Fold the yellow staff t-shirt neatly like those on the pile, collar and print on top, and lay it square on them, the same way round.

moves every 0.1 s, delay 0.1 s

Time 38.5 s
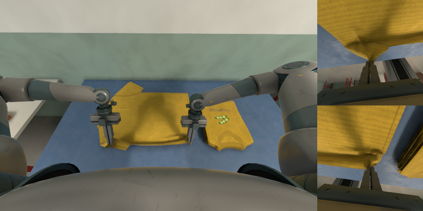C556 R548665296500587451600500500003e622565324 L435649289500579438600500501005e360562307 E500556

R502491515483500500500 L502477539490500500500
R502492516483500500500 L502485539490501500500
R502494516483500500500 L501497538489501500500
R502496515482500500500 L501508537489500500500
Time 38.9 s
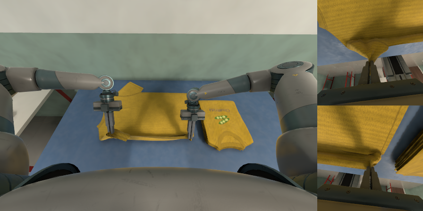C556 R548663301500576435600500500003e618567326 L435642302500571430600500501005e365559313 E500556

R502500514482500500500 L500517535489500500500e533513526
R501502513483500500500 L500522534490500500500
R501503512484500500500 L500523532491500500500
R501503511485500500500 L500523529492500500500
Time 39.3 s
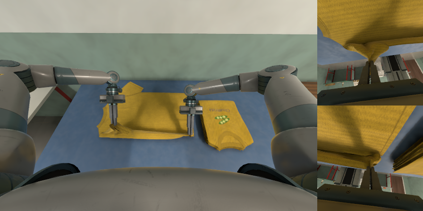C556 R549662306500562421600500500003e612573328 L435646314501561421600500500005e375563321 E500556

R501504510486500500500e473522507 L500522526492501500500
R501505509486500500500e472522506 L500522524493501500500
R501506508488500500500e472522506 L500521522494501501500
R501507508489500500500 L500520519494500501500
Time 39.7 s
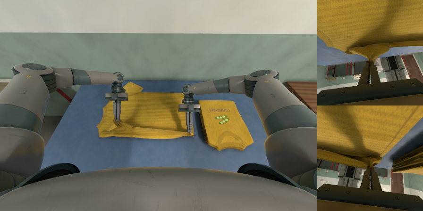C556 R549663310500547412600500500003e605580330 L435653323501553415600499500005e386571326 E500556

R501506507490500500500 L500518517495500500500
R500505505491500500500 L500516515496500500500
R500505504493500500500 L500515513496500500500
R500504503494500500500 L500513511
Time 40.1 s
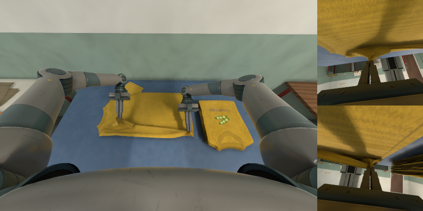C556 R549666312500536407600500500003e598587330 L435660329501548412600500501005e396579329 E500556

R501504503495500500500 L500512509497501500500
R501504502495499500500 L500510508497501500500
R501504502495499500500 L500509507
R500504501496500500500 L500508506498500501500
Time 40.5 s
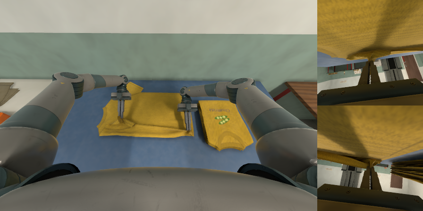C556 R549667314500530405600500500003e593591330 L435664333500544410600499500005e404584331 E500556

R500502501 L500505504
R500501500499500500500 L500503501499500500500
hold
hold
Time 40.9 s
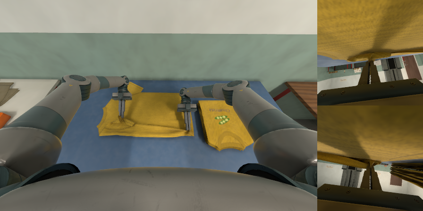C556 R549669314500526404600500500003e590594330 L435666335500542409600500500005e409588331 E500556

hold
hold
hold
R500500499500500500517 L500499499500500500515
R500501500500500500537 L500499500501500501535
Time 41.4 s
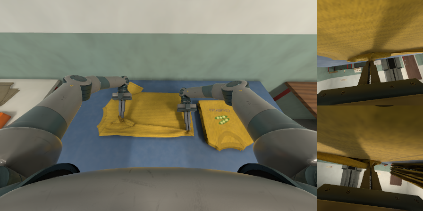C556 R549669314500526403600500500003e590594330 L435667335500542409600500500005e409588331 E500556

R500502502 L500500501
R500502504500500500540 L500500503501500500522
R500502506501500500540 L500501505501500500500
R501501507502500500540 L500501507502500500500
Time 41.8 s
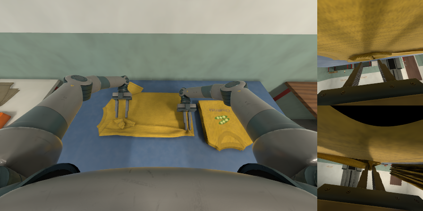C556 R549670316500526403600500500030e588595330 L435667336500542409600500500056e409588332 E500556

R501499509503500500513 L500499508503500500500
R501498511504500500500 L501498510504500500500
R500496514506500500500 L500496512505500500500
R500495517507500500500 L500495515507500500500
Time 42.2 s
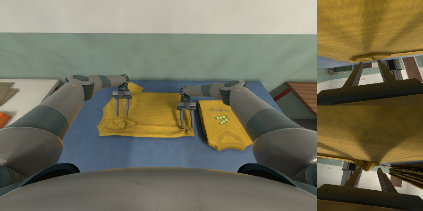C556 R549670319500529404600500500056e587594330 L435667340500545411600500500056e411588332 E500556

R500493522509500500500 L500493519508500500500
R500492527511500500500 L500492523510500500500e506485507
R500489531514500500500e498475511 L501489526512500500500
R500486533516500500500 L500487529514500500500
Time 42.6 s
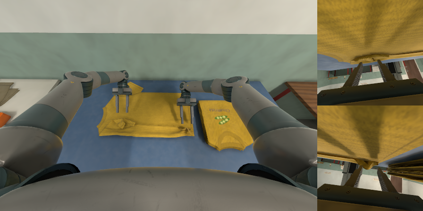C556 R549668326500539408600500500056e588590332 L435665346500553415600500501056e412585333 E500556

R501483535519500500500 L500485530517500500500
R501481536520500500500 L500483531519500500500
R501479535521500500500 L501481531519500500500
R501478533521500500500 L500480529519500500500
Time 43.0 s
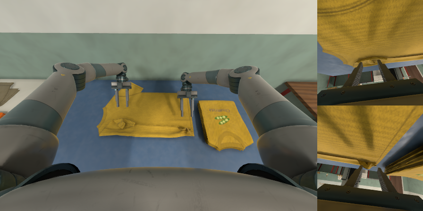C556 R549663338500557418600500500056e591579335 L435661356500568427600500500056e408576335 E500556

R501478529520500500500 L501481526517500500500
R500479525518500500500 L500481522516500500500
R500481519515500500500 L501483518513500500500e489476498
R500483515512500500500 L500485514511500500500
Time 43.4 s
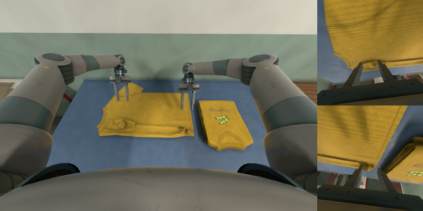C556 R549656348500573432600500500056e597567336 L435655365500581441600500500056e401566335 E500556

R500485511509500500500 L500488510509500500500
R501488509507500500500 L500490508507500500500
R501492505505500500500
hold
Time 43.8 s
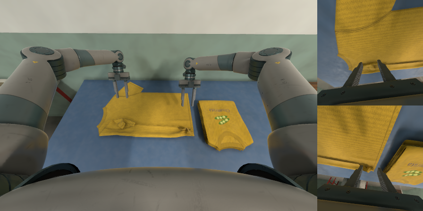C556 R549652352500580440600500501056e601560335 L435652369500586449600500500056e397559334 E500556

hold
R500499499
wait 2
R500499496501500500500e498496501 L500499494502499500500
R500499493503500500497e502495500 L501500490503499500500
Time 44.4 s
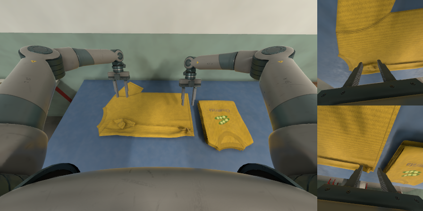C556 R550651352500581441600500500056e602559335 L435651369500586450600500500056e397559334 E500556

R500498491504500500500 L501500486504500500500
R501498489505500500497 L501500482504500500497
R501498487506500500500 L502500479505500500500
R501498485506500500497 L502501476506500500500
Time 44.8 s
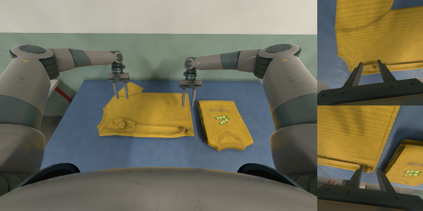C556 R549651350501583444600500501050e604557334 L435652366500588453600500500053e392557332 E500556

R500498482508500500500 L502503473507500500500
R500498480509500501495 L502504469507500500500
R500499478510500501500 L502505464508500499500e474493484
R500499475511500500495 L503506460510500499496
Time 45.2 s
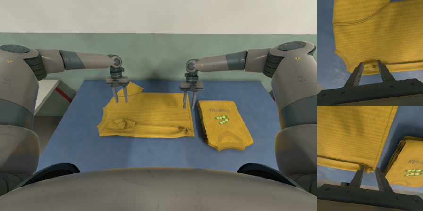C556 R550651345501587451600500501042e610554332 L436653358499591460600501500053e384555327 E500556

R499500473512500500500 L503507456511499499500
R498499471513500500495e518486489 L503509454511499500500
R497499470514500500500 L502510452512499500500
R496500469514500501493 L503510451512500500497
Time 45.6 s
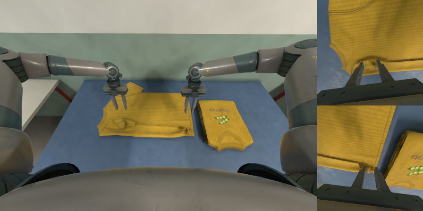C556 R550651337501593463600499501032e617550328 L436656345500596471600501501049e374552321 E500556

R495501469514500501500 L503510449512500499500
R495501469513500501492 L503510448512500499500
R494502470512500500500 L503511450512500499500e483510483
R495504471510501500493e501502499 L503513454512500500500
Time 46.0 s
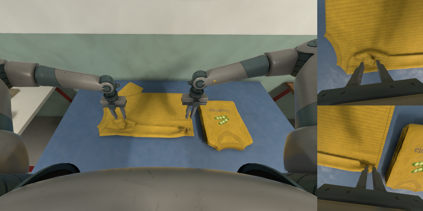C556 R548652328500598479600500501017e622547325 L437660330500599485600500501046e366553314 E500556

R494507473509500501500e498504501 L502514462511500500500
R494508476508500501500e498507502 L502515471509500500497
R495508478507500500500 L502517480506500500500
R496507481507500500496 L501519486
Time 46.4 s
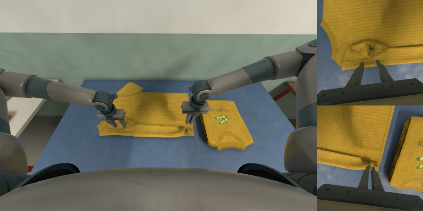C556 R546653320500599490600500500010e622547325 L438663317500600497600500501043e362558310 E500556

R497507484506500500500 L501523490
R497507486505500500495 L500524493
R497505488504500500500 L500523495
R498504489503500500500 L500521496
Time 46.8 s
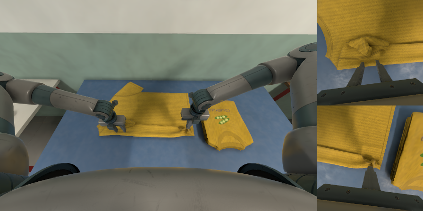C556 R545656314500600497600500500000e621551326 L438671313500600500600500501043e363564310 E500556

R498502493 L500514498e500514497
R499501496 Le499509497
hold
hold
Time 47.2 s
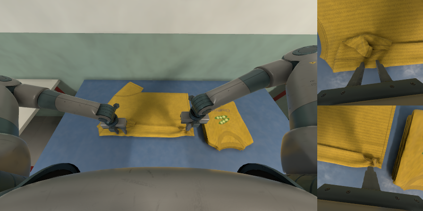C556 R544657312500600500600500500000e620554326 L438676312500600500600500501043e363569309 E500556

hold
L500500502
L501500505
L501500509
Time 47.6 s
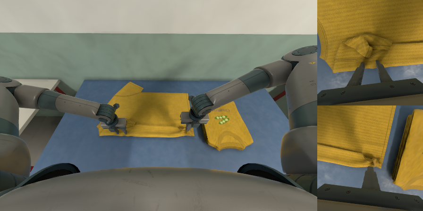C556 R544657312500600500600500500000e620554326 L438676313500600500600500501043e363569309 E500556

L501500513
L500500518
L500500521
L500500525e505492508
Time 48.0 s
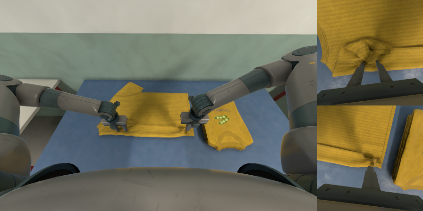C556 R544657312500600500600500500000e620554326 L438677317500600500600500501043e364568310 E500556

L500500526e505492508
L500499527e507493509
L500499526e505495507
L499499523501500500500e505496506
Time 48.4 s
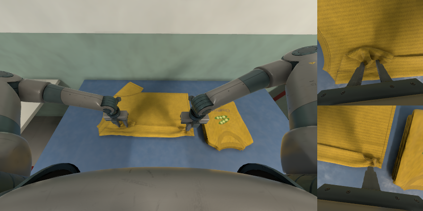C556 R544657312500600500600500500000e620554326 L438677326500600500600500501043e366566312 E500556

L499499519e504496505
L499499514e504495505
L499499511
hold
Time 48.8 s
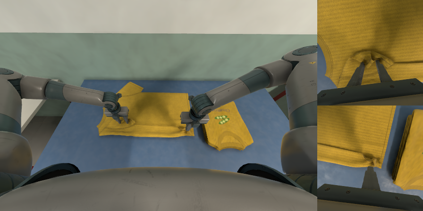C556 R544657312500600500600500500000e620554326 L437677332500600500600500501043e367565313 E500556

L500499503500500500500
hold
hold
hold
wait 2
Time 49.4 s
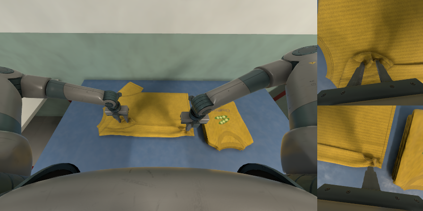C556 R544657312500600500600500500000e620554326 L437677334500600500600500501043e368564314 E500556

hold
hold
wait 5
L500500501
L500500504
